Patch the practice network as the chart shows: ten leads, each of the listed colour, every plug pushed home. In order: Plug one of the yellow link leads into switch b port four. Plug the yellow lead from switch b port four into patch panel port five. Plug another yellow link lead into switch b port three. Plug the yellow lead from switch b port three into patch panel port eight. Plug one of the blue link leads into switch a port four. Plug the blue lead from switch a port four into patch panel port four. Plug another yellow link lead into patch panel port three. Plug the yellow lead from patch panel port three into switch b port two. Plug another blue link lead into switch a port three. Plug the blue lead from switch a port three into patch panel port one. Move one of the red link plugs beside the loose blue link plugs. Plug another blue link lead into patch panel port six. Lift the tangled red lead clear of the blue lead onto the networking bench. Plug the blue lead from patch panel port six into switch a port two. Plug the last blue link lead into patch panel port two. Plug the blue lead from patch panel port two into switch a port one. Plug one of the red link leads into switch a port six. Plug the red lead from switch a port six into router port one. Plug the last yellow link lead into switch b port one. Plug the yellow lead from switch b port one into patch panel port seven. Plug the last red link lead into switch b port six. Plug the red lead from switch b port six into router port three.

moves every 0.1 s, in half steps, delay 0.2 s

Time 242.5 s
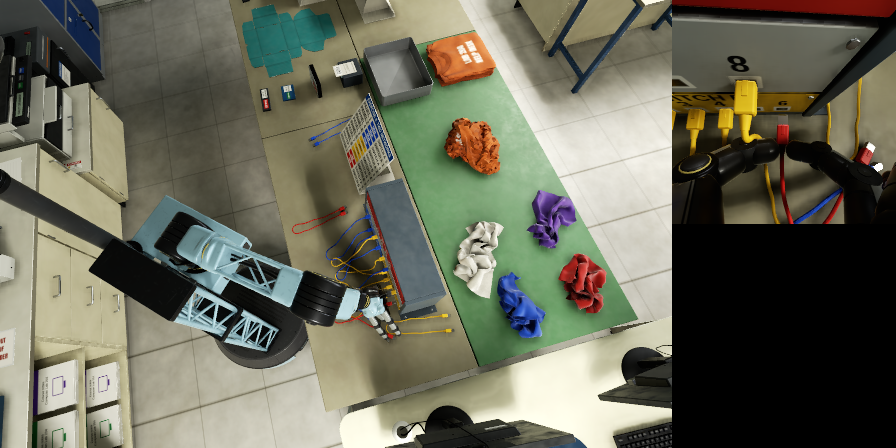C568 R533904322555583505517494402006t500483658i530626655m500512661r470626655e477734299

R451450472500510487500
R455436466500514487500
R467424467500516487500
R478420468500518487500
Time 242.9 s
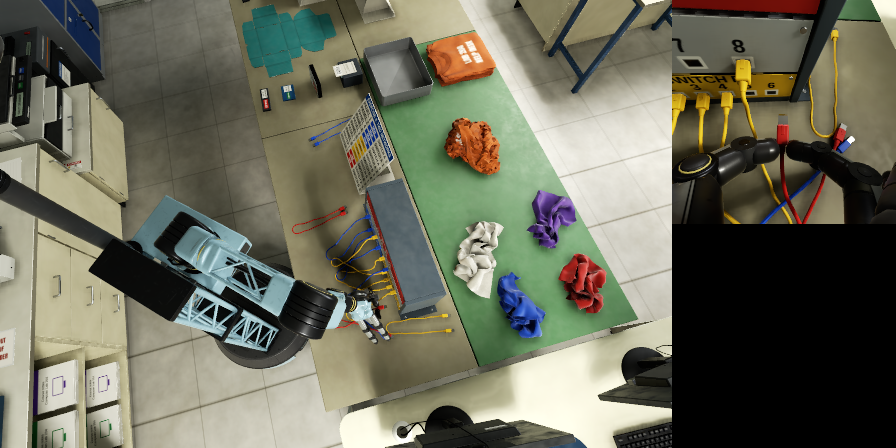C568 R523895317562578502512493401006t500483658i530626655m500512661r470626655e472730292

R485418469499518489500
R488416470499518489500
R491414471499518489500
R492416469498518490500e470428530
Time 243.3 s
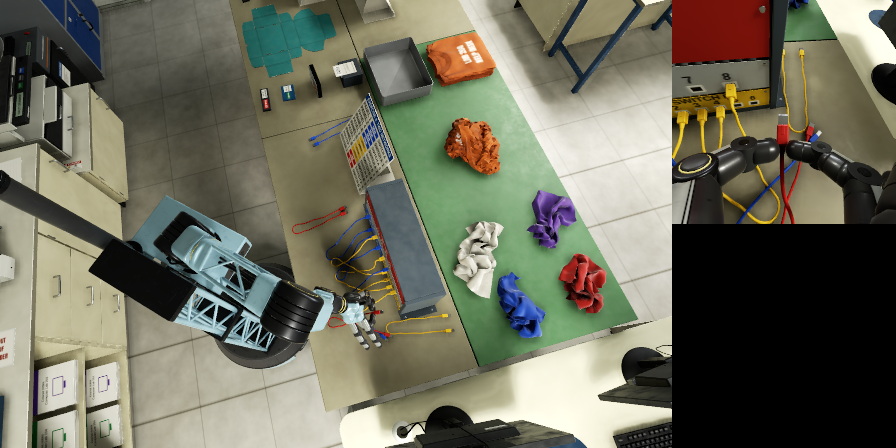C568 R519879310568573494499492400006t500483658i530626655m500512661r470626655e464718289

R494416468498520490500e478424552
R497416470497520493500
R499416470497522493500
R499416465497522493500
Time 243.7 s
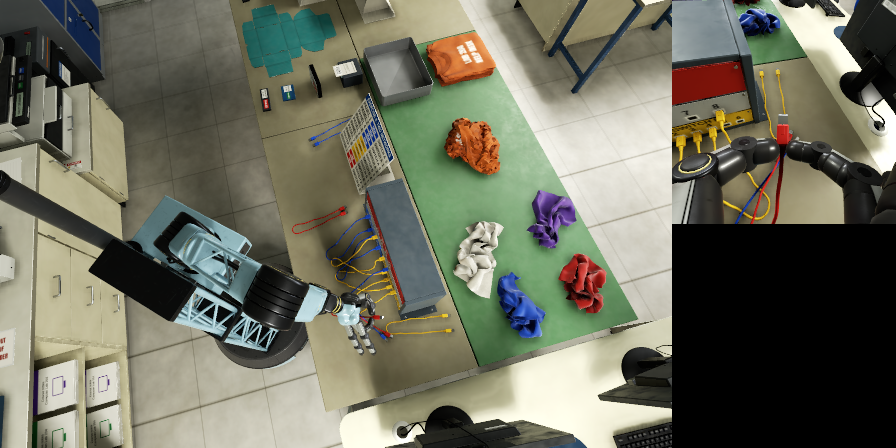C568 R517859303572568482483492402006t500483658i530626655m500512661r470626655e456699297

R502418466497522493500
R504418467497522495500
R506418466496524495500
R505416464496524495500
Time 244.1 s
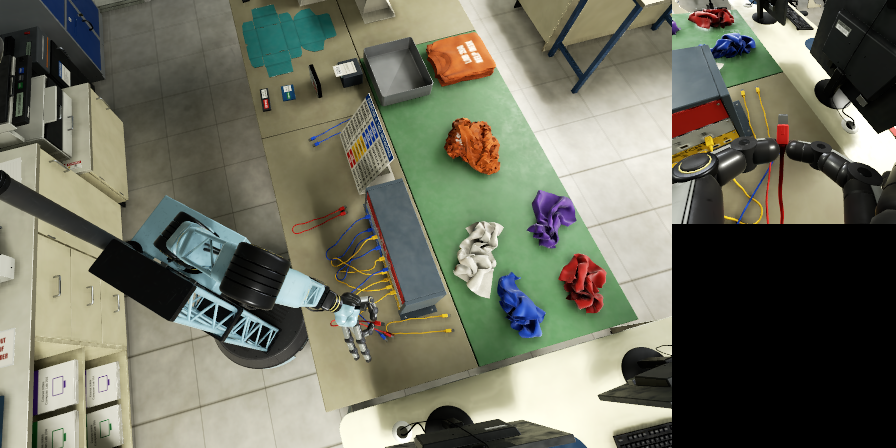C568 R517842296571564470468492406006t500483658i530626655m500512661r470626655e447685305

R506416466496524495500
R506416466496524495500
R506418466496524495500
R506420466496524497500
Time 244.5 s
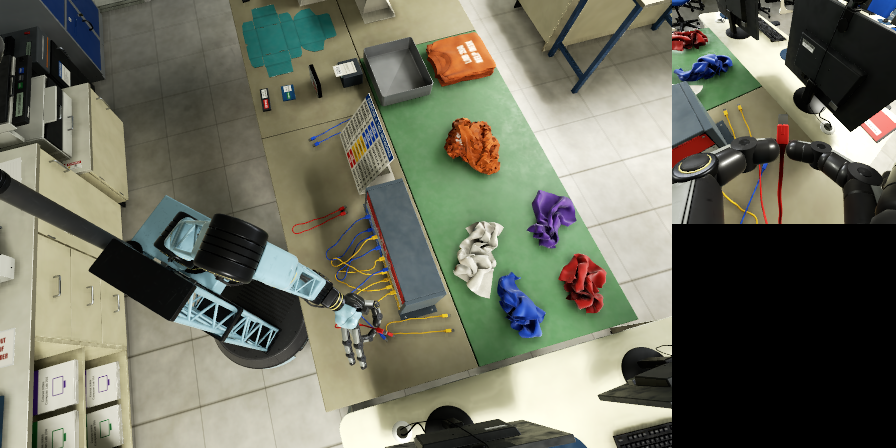C568 R518825288567561457453491412006t500483658i530626655m500512661r470626655e438673316

R505426469496522497500e460462541
R505434473495518498500e465470534
R505450478495514498500
R506462484497512499500
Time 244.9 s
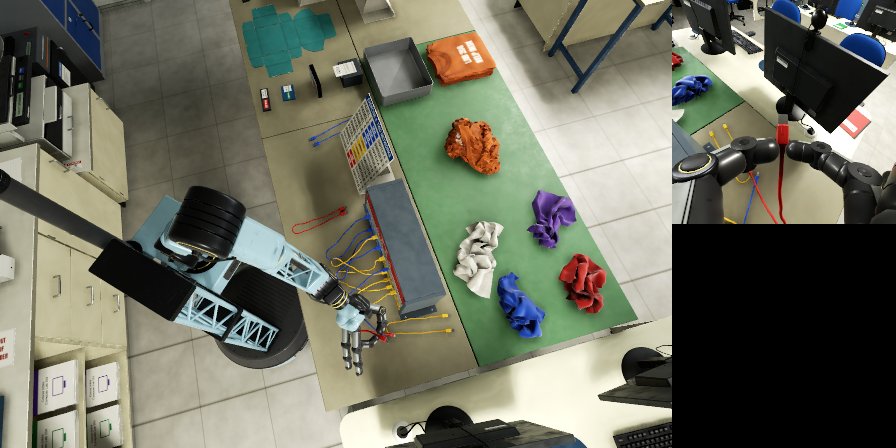C568 R519810281562558447440490421006t500483658i530626655m500512661r470626655e429665324

R500480491
R501490497
hold
hold
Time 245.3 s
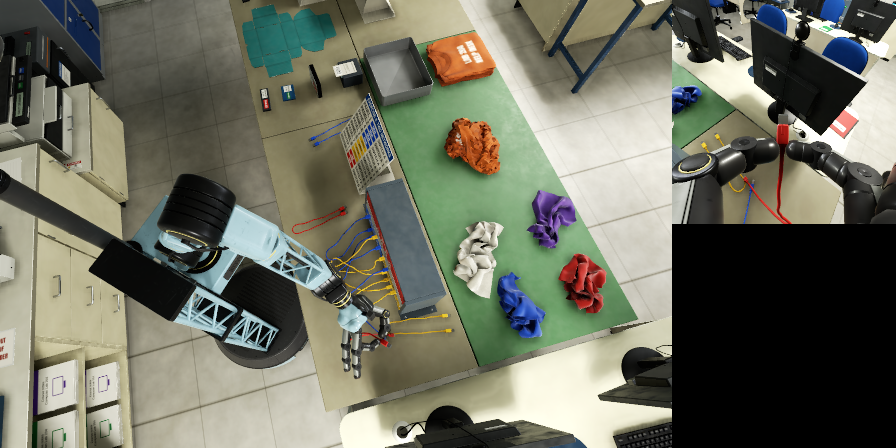C568 R519805279559557443436490424006t500483658i530626655m500512661r470626655e426663328

hold
R504490494499502498500
R509480487499504498500
R516472482500506500500
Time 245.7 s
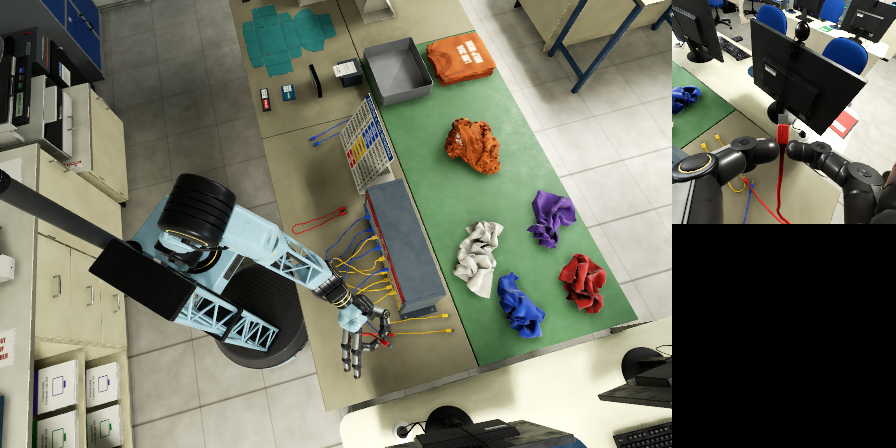C568 R519804279559557442436490424006t500483658i530626655m500512661r470626655e426663328

R519468480501506502500
R522462476500508500500
R523456474500508500500
R526450470500510500500
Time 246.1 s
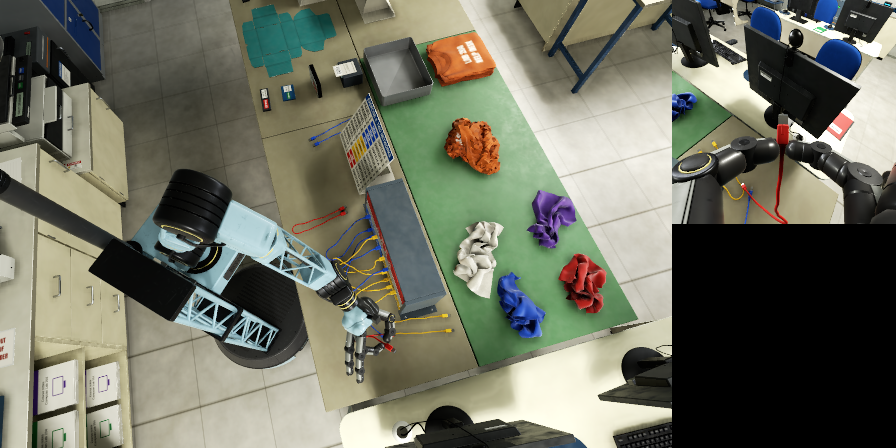C568 R523799275557557440433490427006t500483658i530626655m500512661r470626655e425662329

R526446466500512500500
R521444459498514501500
R508446456499518503500
R485452454499522503500
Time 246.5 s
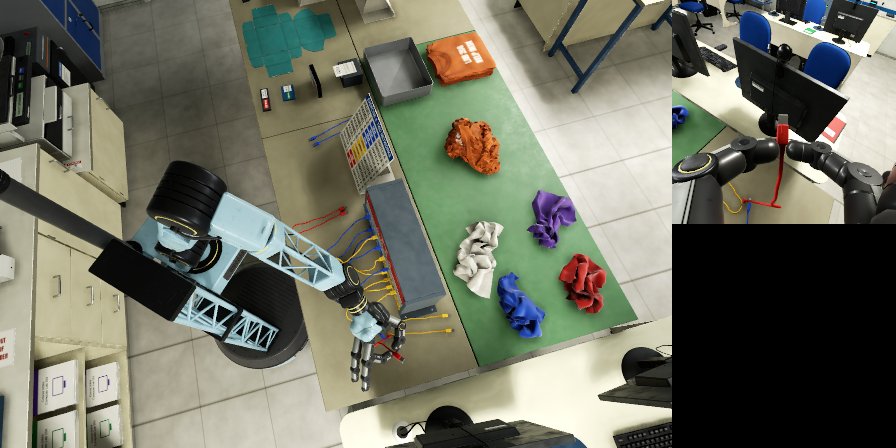C568 R528789269552557436427490432006t500483658i530626655m500512661r470626655e422660332

R464464457501524502500
R444480462501524502500
R436490468501522502500
R430500473499522503500e479492497
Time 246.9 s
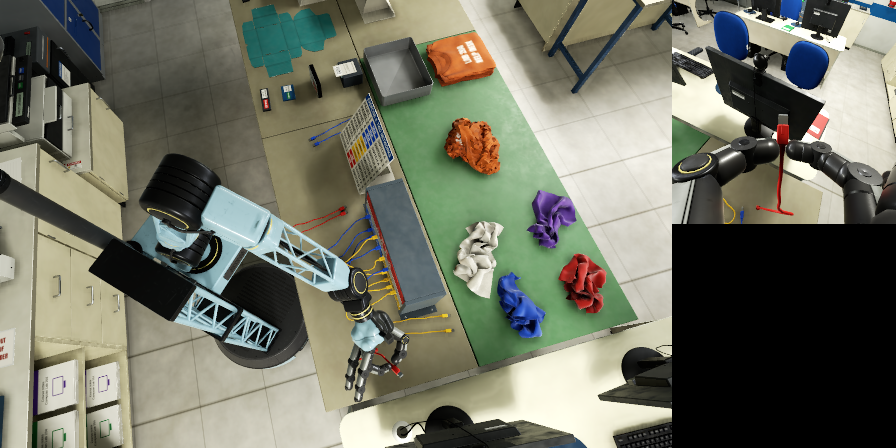C568 R522780258540558429417489445006t500483658i530626655m500512661r470626655e418658335

R429504476500522504500
R431504475502522504500
R432502477502520504500
R434502478502520504500
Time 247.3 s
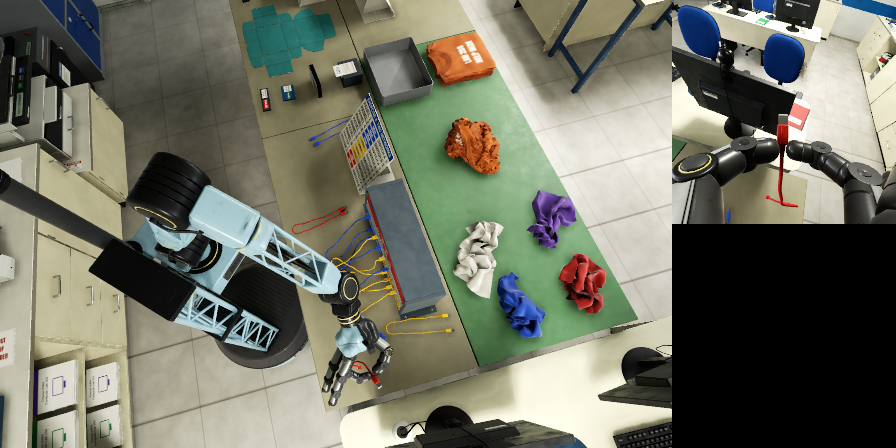C568 R507780253528559424410488458006t500483658i530626655m500512661r470626655e414656335

R440502480501518502500
R447502481501516502500
R453504485501514502500
R461502487501512502500
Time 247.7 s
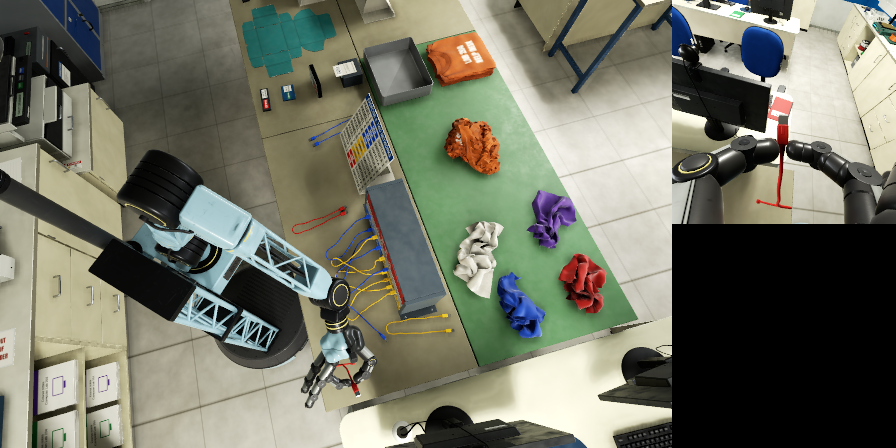C568 R494781249518560422406488469006t500483658i530626655m500512661r470626655e411655335

R466502489501512502500
R473500490501510502500
R479500492501508502500
R487500495
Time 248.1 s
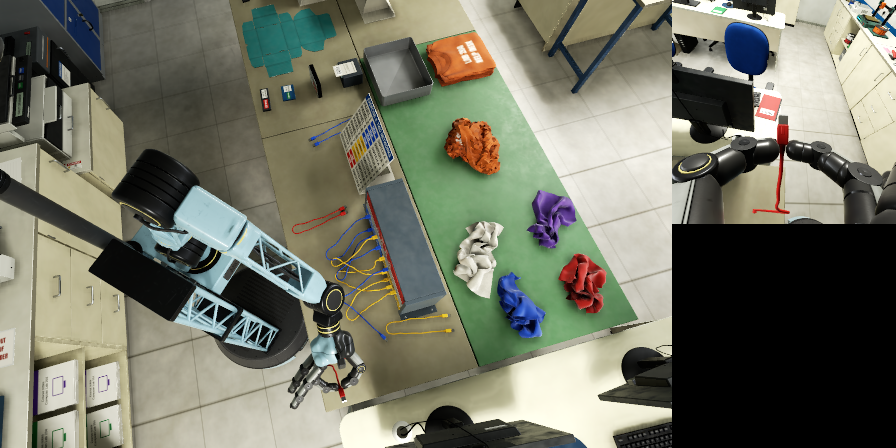C568 R488781246512560421404487476006t500483658i530626655m500512661r470626655e410654335

hold
hold
hold
hold
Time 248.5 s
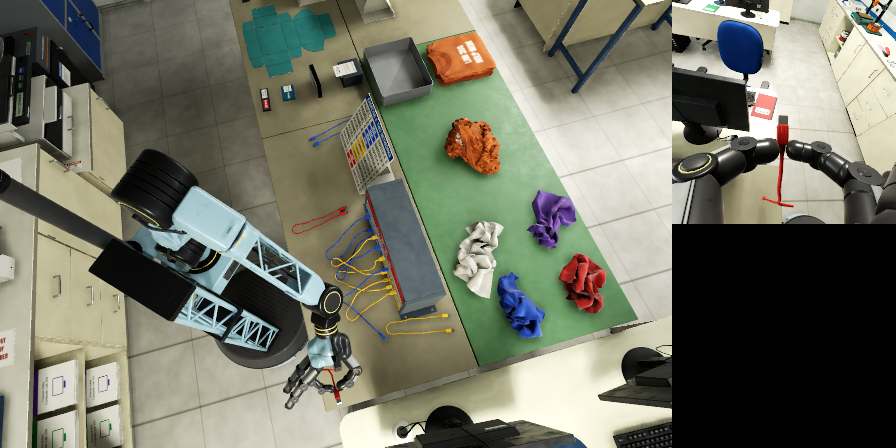C568 R485781245509561421403487478006t500483658i530626655m500512661r470626655e409654335

hold
hold
hold
hold
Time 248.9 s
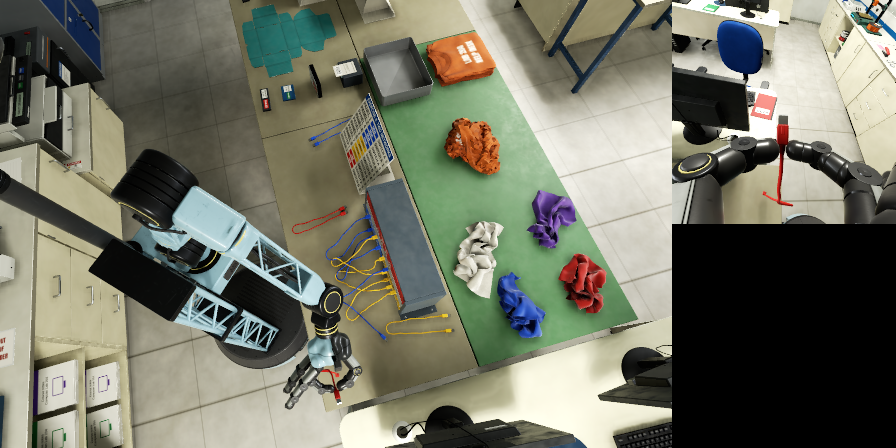C568 R485781246509561421403487478006t500483658i530626655m500512661r470626655e409654335

hold
R512500497
R523502493
R537502489500502500500
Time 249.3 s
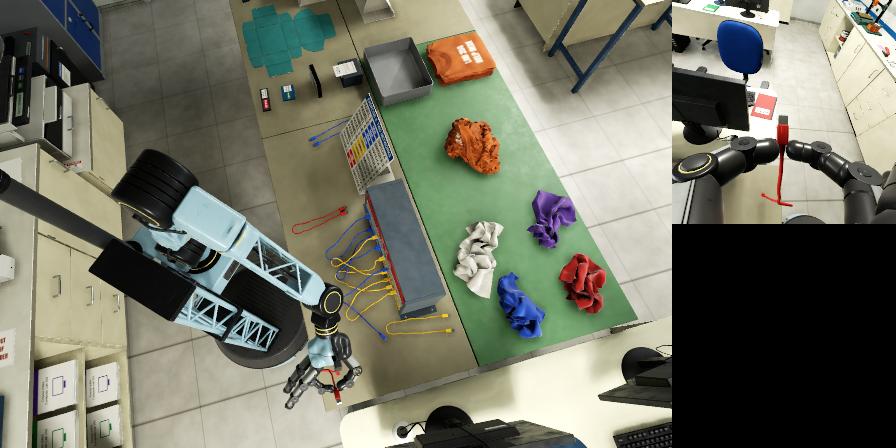C568 R486781245509561421403487478006t500483658i530626655m500512661r470626655e409654335

R545502488
R555502485500502500500
R561504484500504500500
R570506480500504500500e552528475
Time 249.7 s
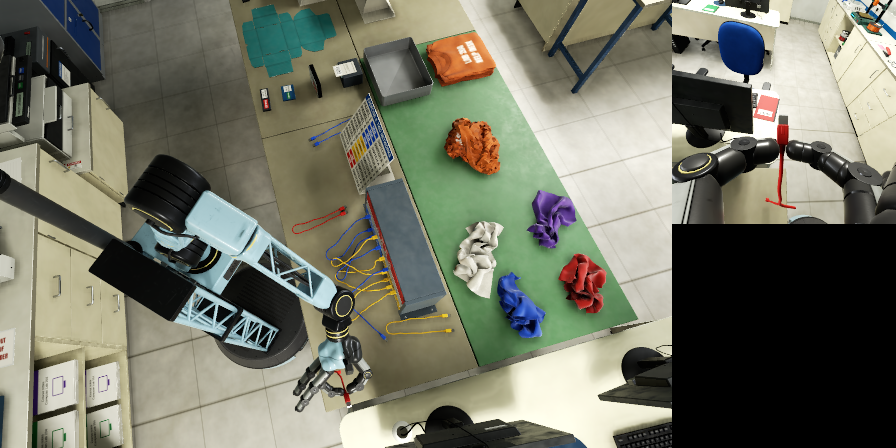C568 R495782243508561421403487480006t500483658i530626655m500512661r470626655e417657333

R575512480500504500500e558532473
R565526483500506500500e563538475
R549542492499510498500e564540481
R517558508499512498500
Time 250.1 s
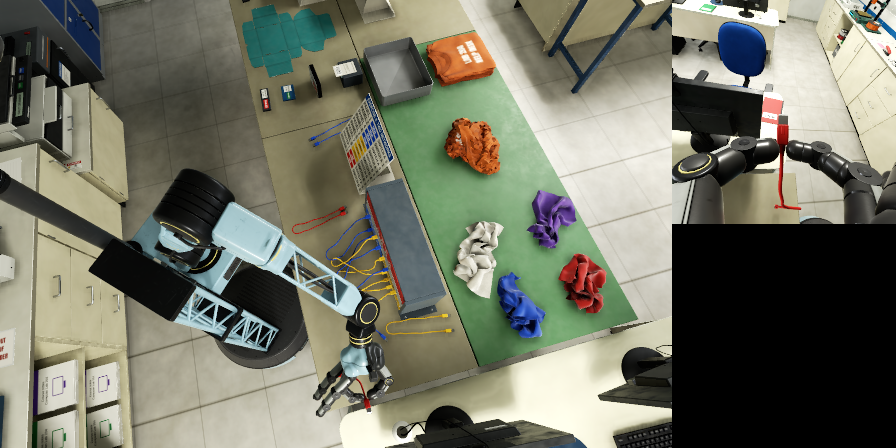C568 R507783239505561421402486483006t500483658i530626655m500512661r470626655e425662329

R485566520500512500500
R465566530500510500500
R460564532502510499500
R463564533503512501500
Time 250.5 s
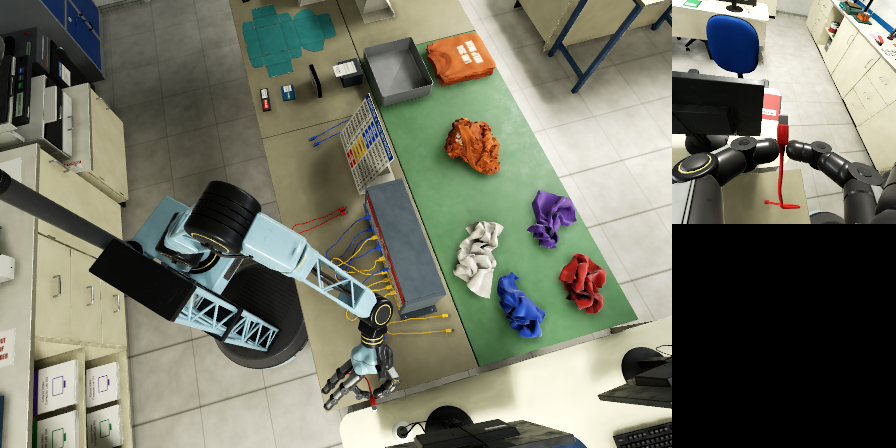C568 R508797242498561421401486492006t500483658i530626655m500512661r470626655e438670327

R463564533503512501500
R461564534503512501500
R459562535503512501500
R459562535503512501500
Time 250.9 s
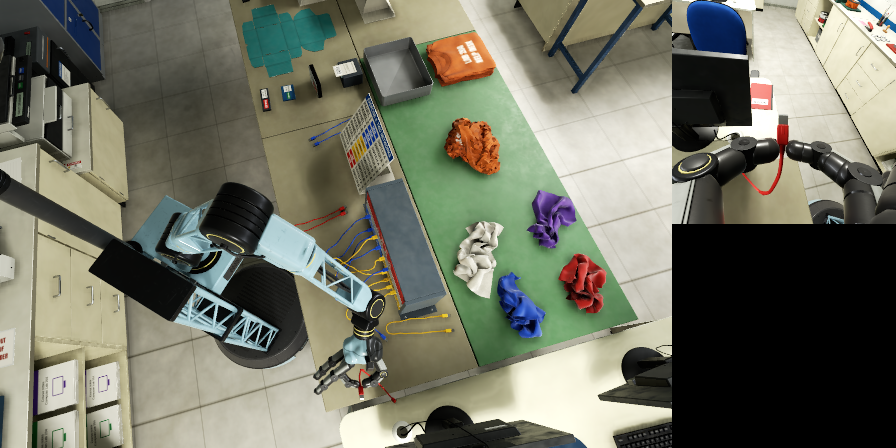C568 R501811249492562422401487500006t500483658i530626655m500512661r470626655e444674328

R461562534504512500500e528524493
R463562533504512500500e528524493
R461562534504512500500e531528494
R462564531503510501500
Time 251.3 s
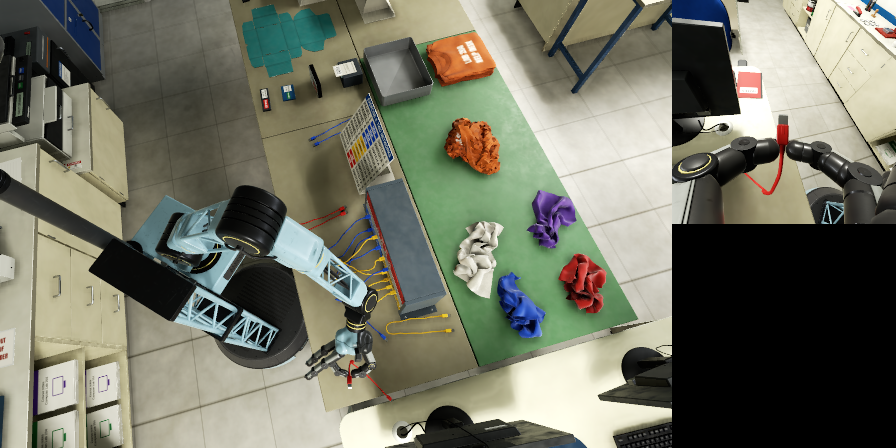C568 R494822255486564424401487507006t500483658i530626655m500512661r470626655e448677328

R465566530503508501500
R467570524
R469572519504502500500
R472576511504498500500
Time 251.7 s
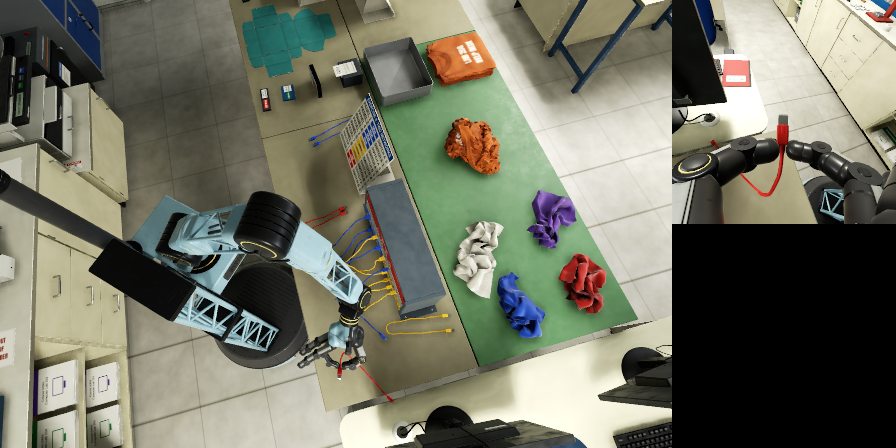C568 R486835261481565426402486513006t500483658i530626655m500512661r470626655e455684328

R476578505504494500500e538548487
R479578499504488500500
R484578494504486500500
R485580492504486498500
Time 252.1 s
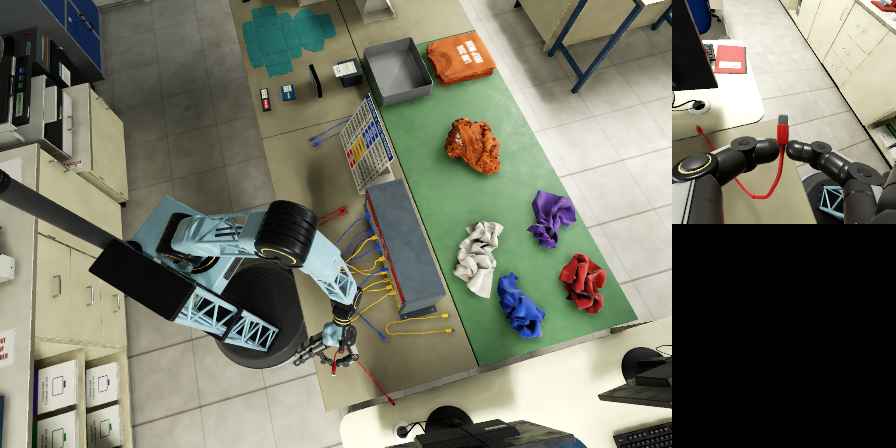C568 R481851263483567427402486510006t500483658i530626655m500512661r470626655e464693327

R486580493504486498500
R487580491504484500500e535564477
R490578487503484501500e532566469
R492578479502484499500
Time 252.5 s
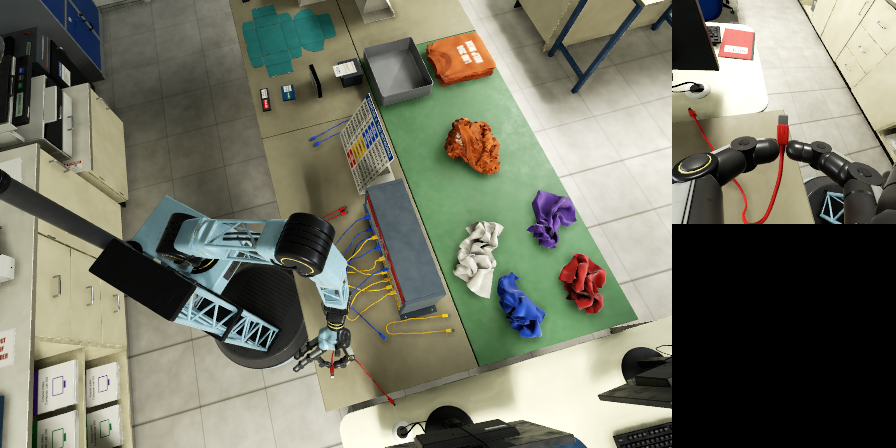C568 R478870261491569428401486499006t500483658i530626655m500512661r470626655e474708323

R495578476504484498500
R498576472504484498500
R501574469502486499500
R503570468502486499500
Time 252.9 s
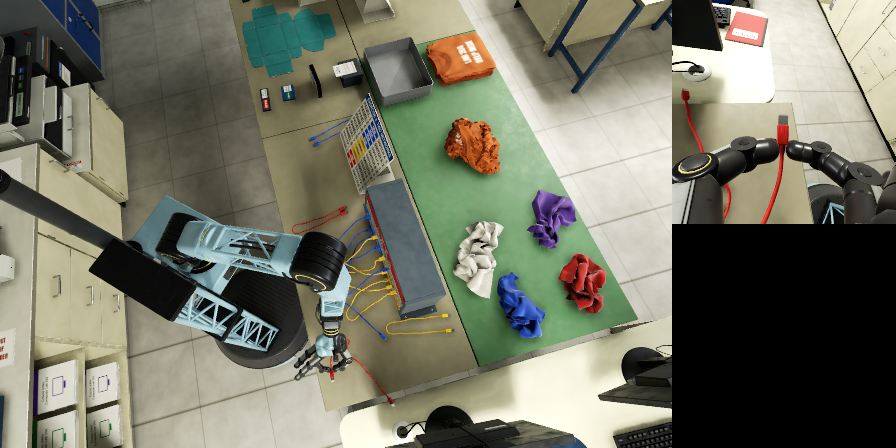C568 R477886257499570429402486488006t500483658i530626655m500512661r470626655e480723316

R507564468502486499500
R503556470502488499500
R503548474502490499500
R504538480502492499500
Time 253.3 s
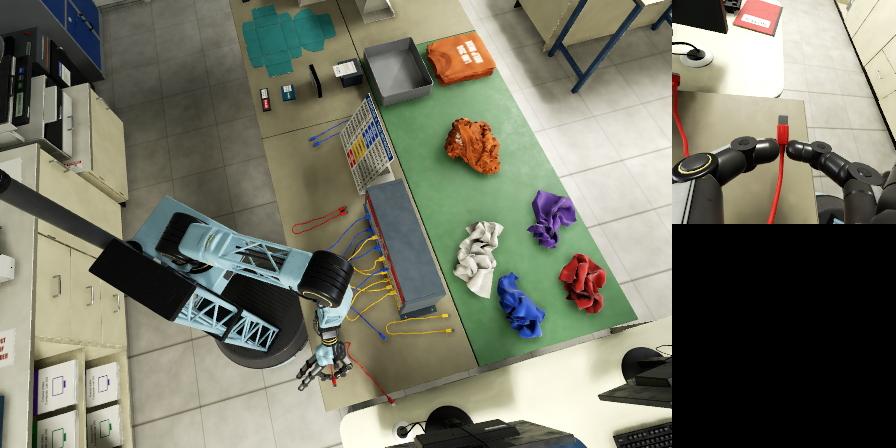C568 R478900250505570429403485479006t500483658i530626655m500512661r470626655e482737309

R503530483500494500500
R502518490500496500500
hold
hold
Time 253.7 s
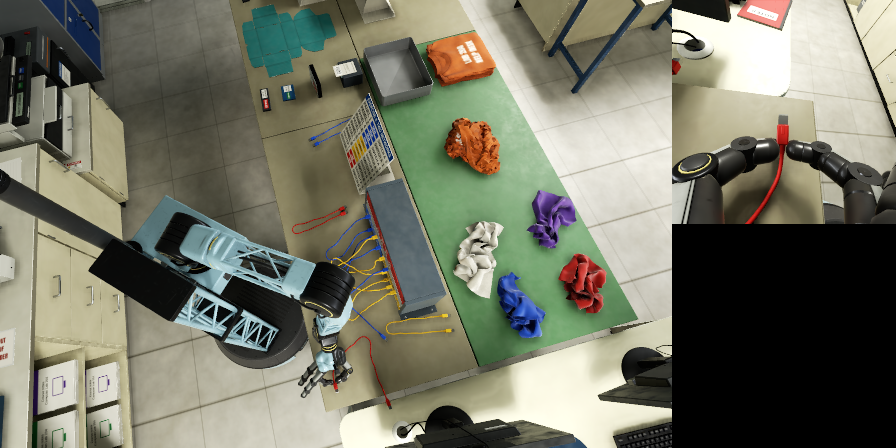C568 R479907246507571430404485475006t500483658i530626655m500512661r470626655e483743305

hold
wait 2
R488498508e496498491
R474498515500502500500
R460498523500504500500
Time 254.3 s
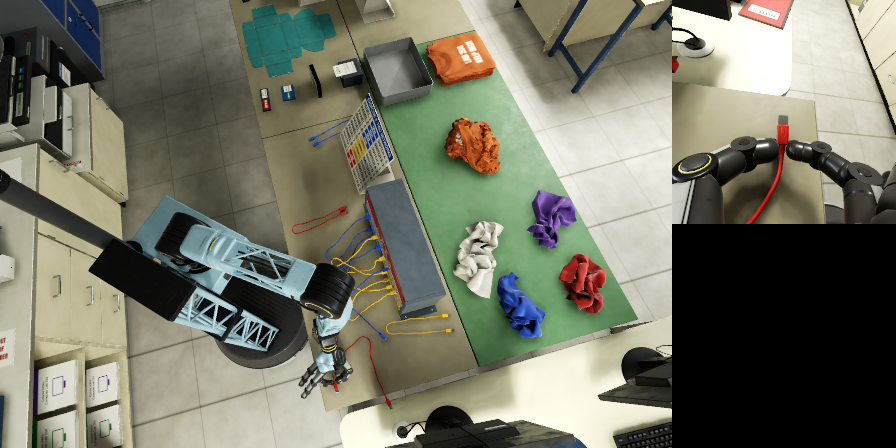C568 R478906247508571430404485475006t500483658i530626655m500512661r470626655e482743305

R451500528500506500500
R445500533500508500500
R439500535500508500500
R438500538500506500500
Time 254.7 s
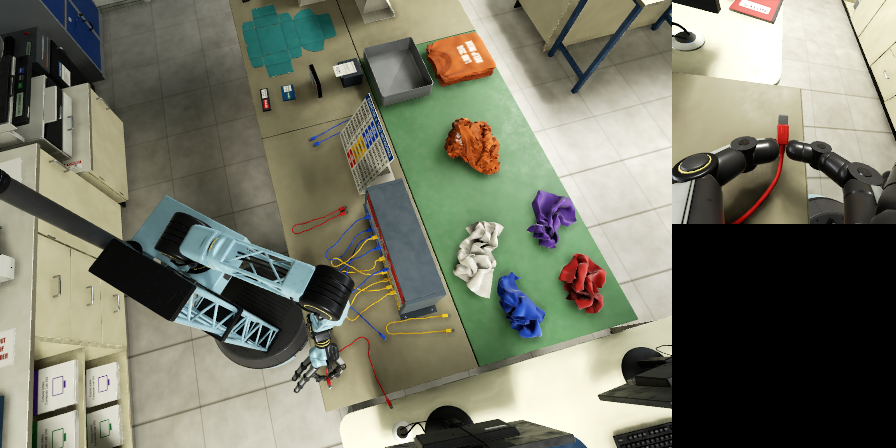C568 R470906252506571430404486478006t500483658i530626655m500512661r470626655e482743304

R438500538500506500500
R438500538500508500500
R437500536498508501500
R441500534498506501500
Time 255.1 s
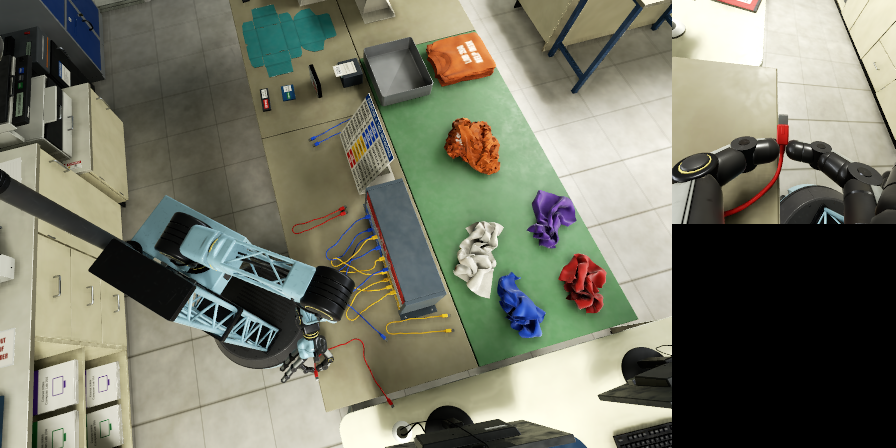C568 R456906260502571430402486483006t500483658i530626655m500512661r470626655e482745304

R448500531500506500500
R457498527
R466500521501504502500
R481500511
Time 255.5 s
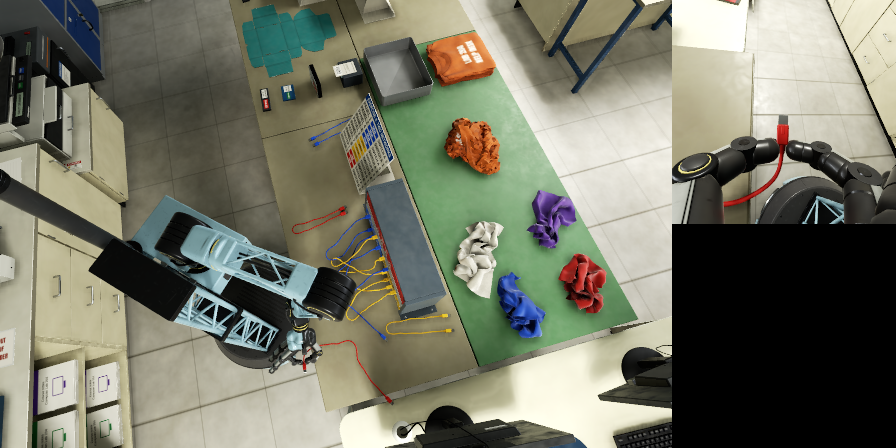C568 R446906266500571430402486487006t500483658i530626655m500512661r470626655e483748304

hold
hold
hold
hold
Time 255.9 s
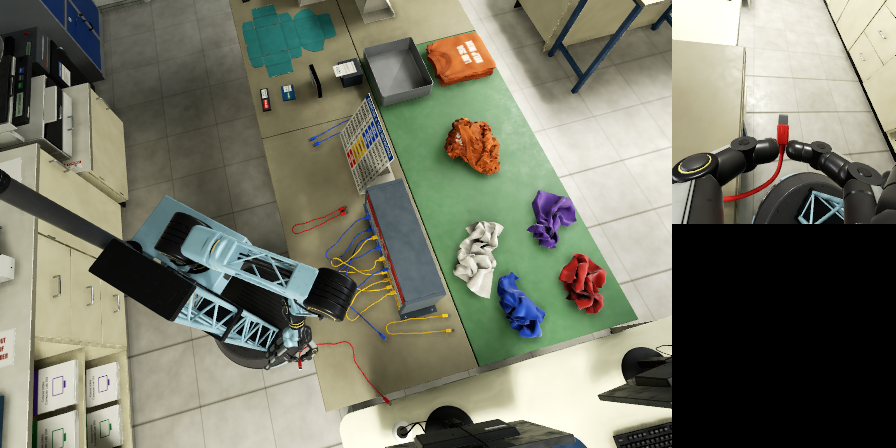C568 R443906268498571430402486488006t500483659i530626655m500512661r470626655e483750304

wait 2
R498484505e495480494
R497464508503496501500e489460496
R496446511504494500500
R497436512506492499500
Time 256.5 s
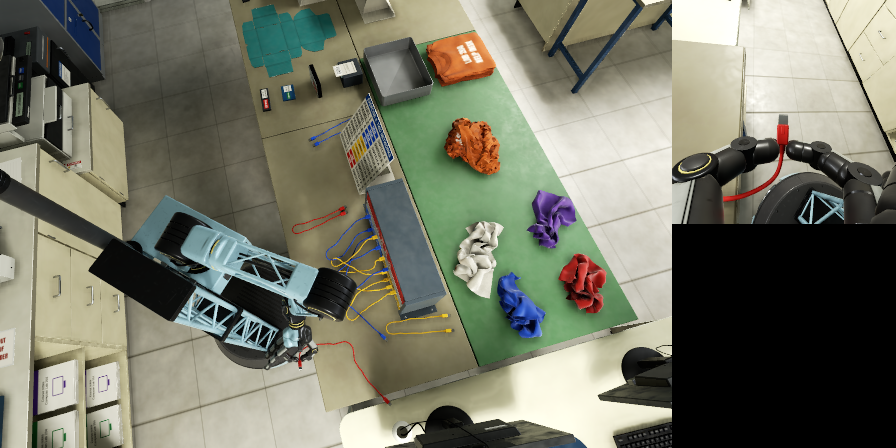C568 R443904269498571430402485488006t500483659i530626655m500512661r470626655e482746303

R502426513507488501500
R506420508505484502500
R515424499505480502500
R526436490504476500500
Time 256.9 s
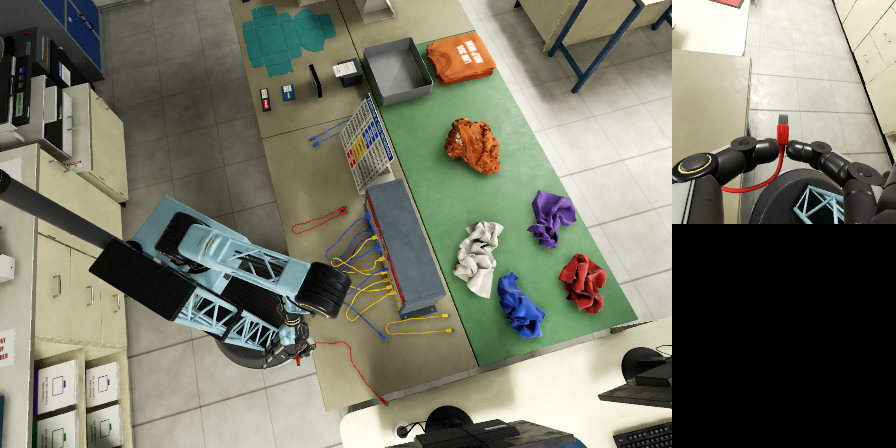C568 R443891271503574433403485480006t500483659i530626655m500512661r470626655e478729305

R538454478502472499500
R545474470500470500500
R553500462500472500500
R554522455500474500500
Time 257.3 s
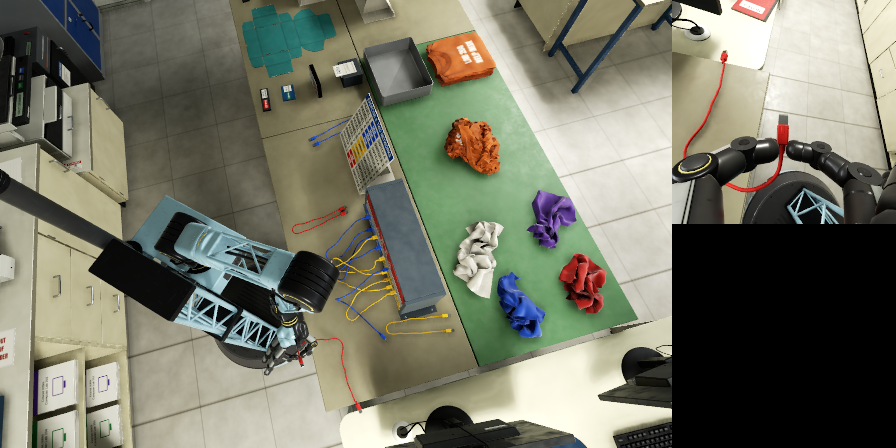C568 R448880269512576436407486465006t500483659i530626655m500512661r470626655e473717306

R551542454500476500500
R550550456499478498500
R548554457501480497500
R546556456501482497500
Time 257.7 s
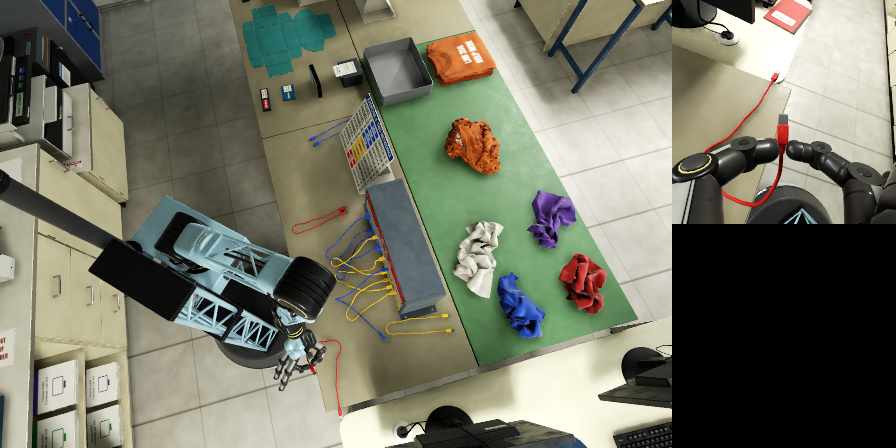C568 R459883261524576439416485449006t500483659i530626655m500512661r470626655e471719301

R543560460498482496500
R542562467496482495500
R538562473495482494500
R531558477495482494500
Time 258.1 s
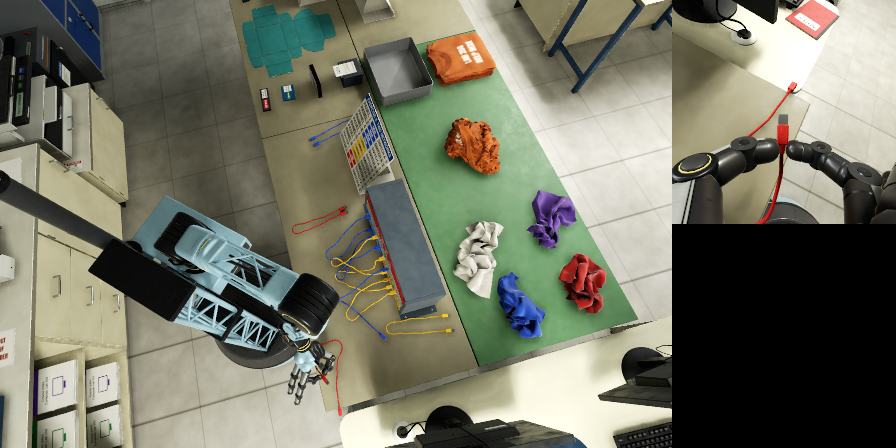C568 R470896251534575443424485437006t500483659i530626655m500512661r470626655e473734292

R525550482495484494500
R518540487495488494500
R508522494
R502508499
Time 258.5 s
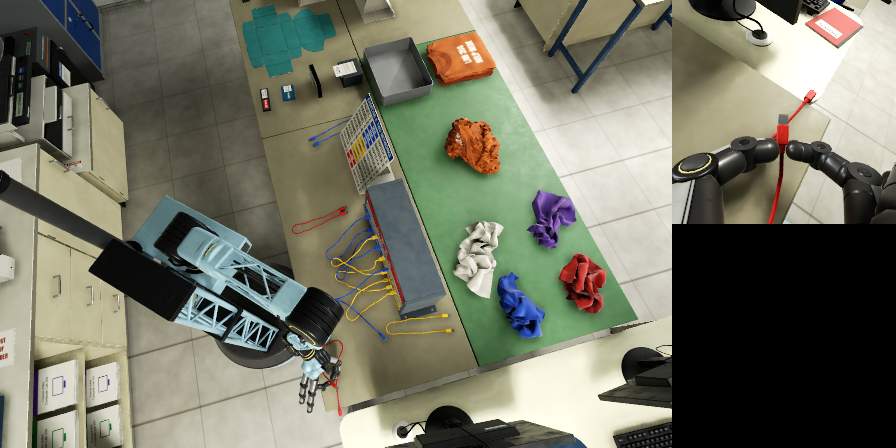C568 R476906247542572444431485429006t500483659i530626655m500512661r470626655e474745289

hold
hold
R500500500
hold
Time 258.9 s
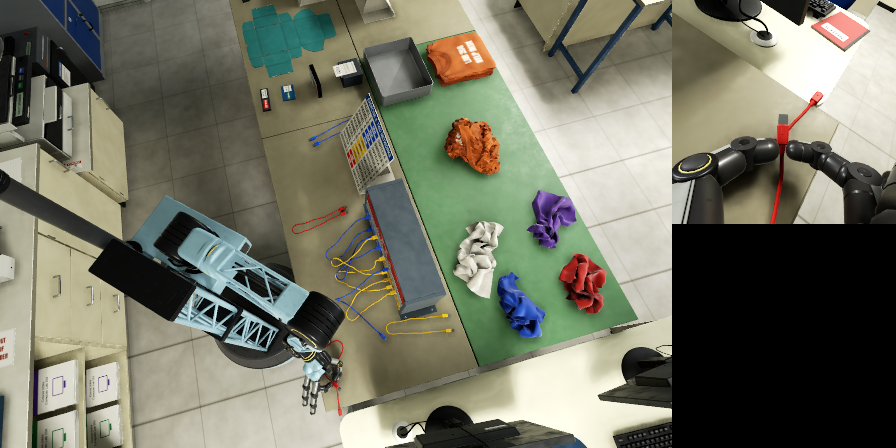C568 R477909246545570444432486428006t500483659i530626655m500512661r470626655e475749287

R499498507500502500500
R499498522500506500500
R502498541500510500500
R503498558498514501500
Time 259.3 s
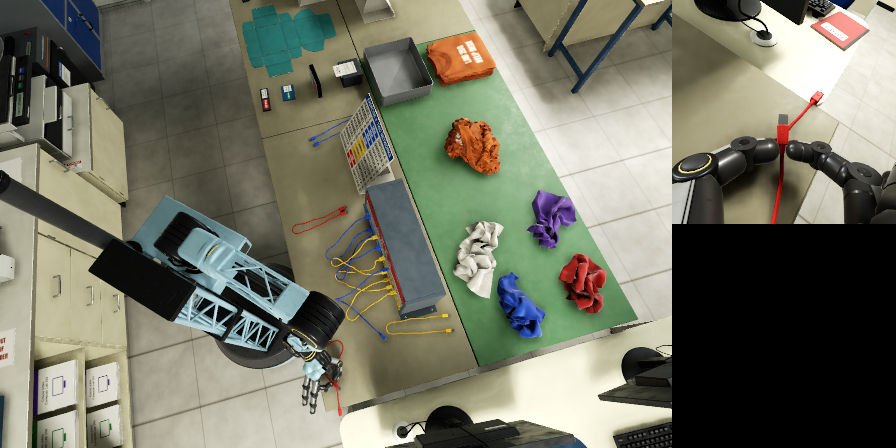C568 R477909248544570444431486429006t500483659i530626655m500512661r470626655e475749289

R505496566497516499500
R505496571498516501500
R507498572500516500500
R517498569500512500500
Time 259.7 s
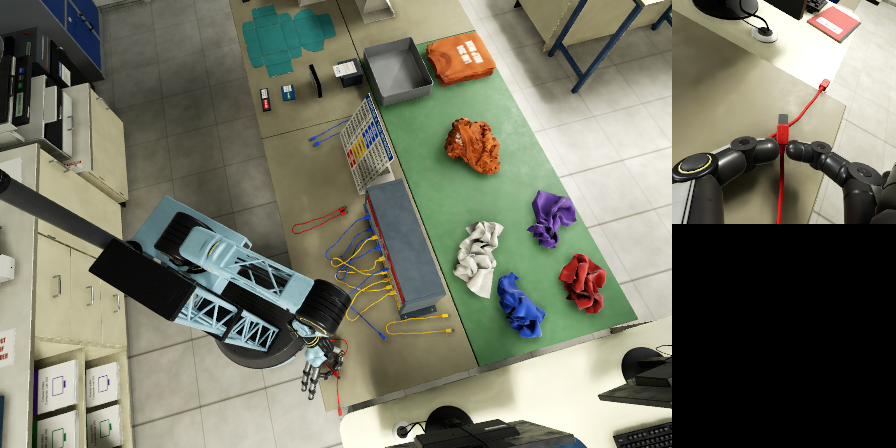C568 R478908260538570439424486437006t500483659i530626655m500512661r470626655e481749298

R532500558500504500500
R549502539500492500500
R557502517500482500500
R560502500500476500500
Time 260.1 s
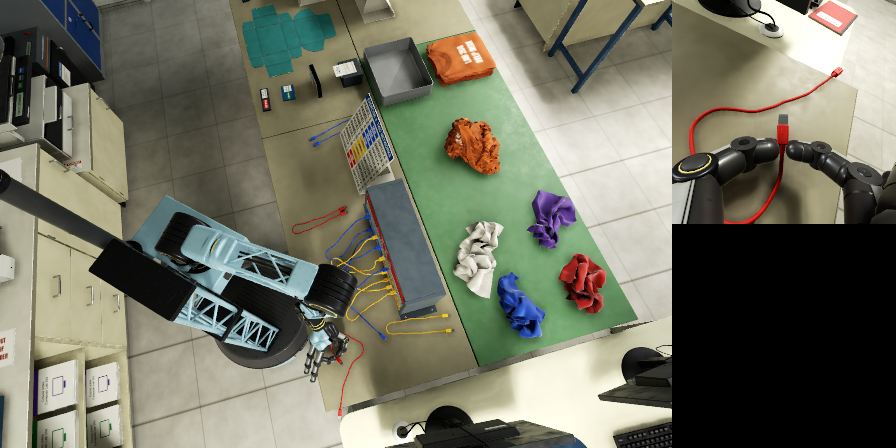C568 R484908272536570438422486439006t500483659i530626655m500512661r470626655e485748308

R557504493500476500500
R555504490500476500500
R549504490502478499500
R540502492502482499500
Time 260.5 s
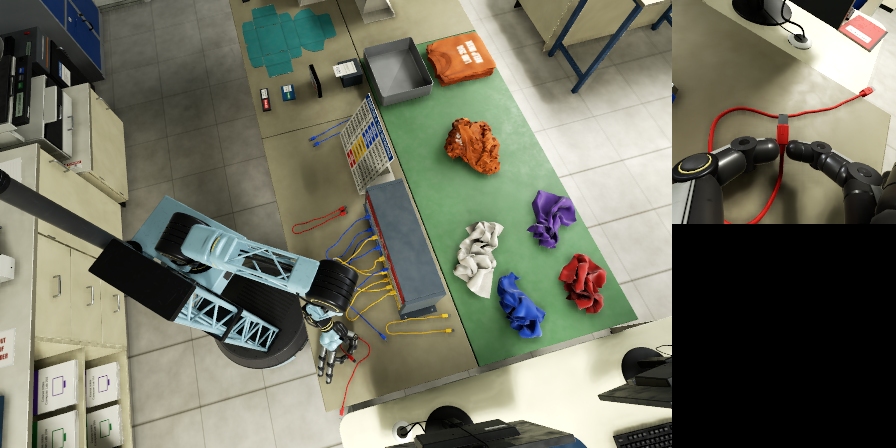C568 R494909272544570443432485428006t500483659i530626655m500512661r470626655e485748309

R524500495500488500500
hold
R504500500
hold
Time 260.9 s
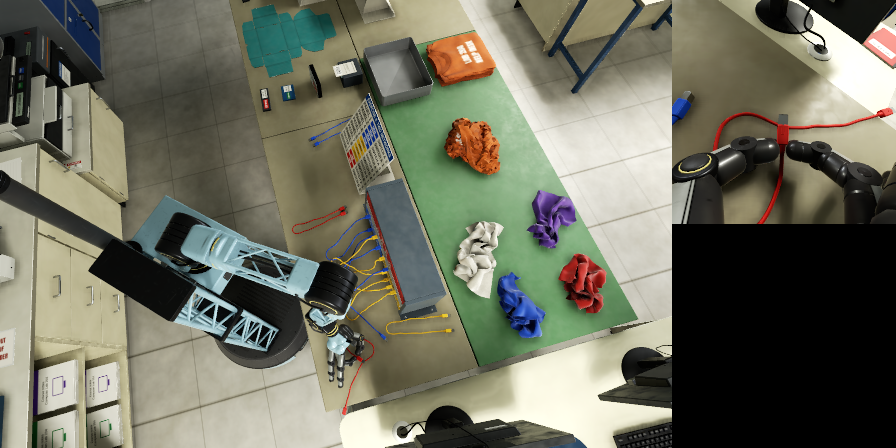C568 R502909271550570449440485421006t500483659i530626655m500512661r470626655e485747308

R500500500
hold
hold
hold
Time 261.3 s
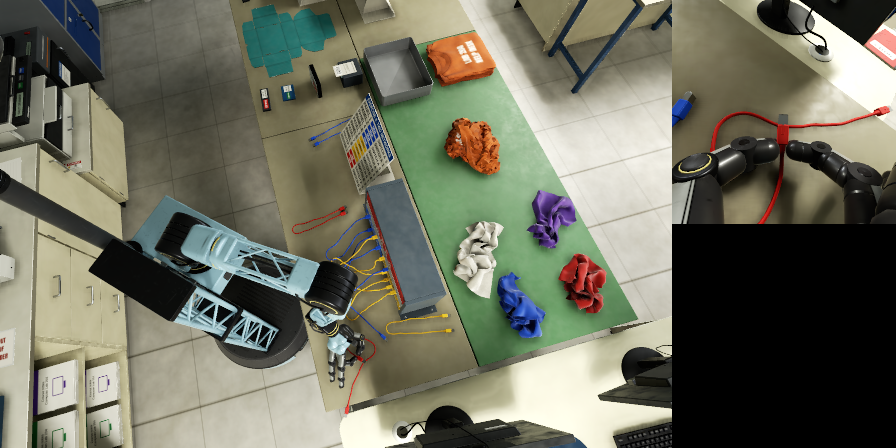C568 R502909271550570449440485421006t500483659i530626655m500512661r470626655e485747308

hold
hold
hold
hold
